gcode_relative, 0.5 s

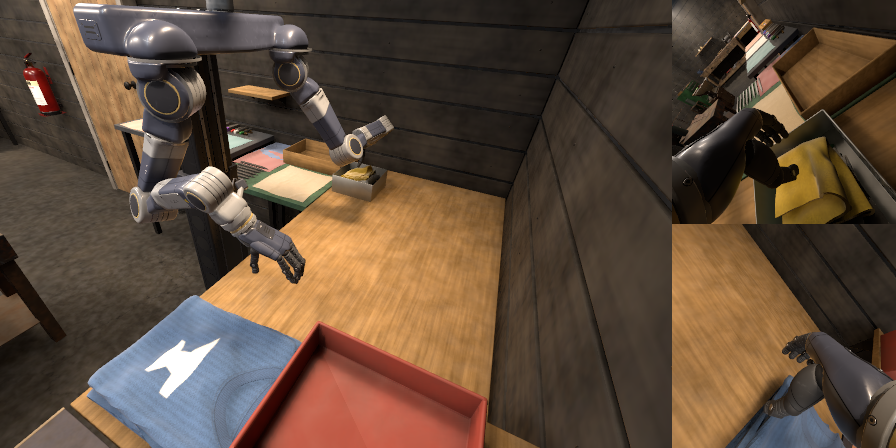R 332 -235 983, 0 0 -100, 90 43 0, 80, tips 15 -1 124, 21 94 125, 4 94 125, -13 95 122, -27 92 108. L 150 600 917, -9 0 -100, 100 -3 -9, 44, tips 15 -17 124, 21 -77 125, 4 -76 125, -13 -77 122, -28 -79 109. Base. Camera 674 -651 1469, -36 75 -55, 89 46 5

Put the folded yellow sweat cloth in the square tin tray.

T2 G91 G1 X6.6 Y-10.8 Z46.5 A-0.2 B-2.2 C-15.1 S51.5
T2 M100 (thumb) -0.2 2.0 0.0
T2 M100 (index) 0.0 -2.4 0.0
T2 M100 (middle) 0.0 -1.9 0.0
T2 M100 (ring) 0.0 -2.4 0.0
T2 M100 (little) -0.1 -2.0 0.0
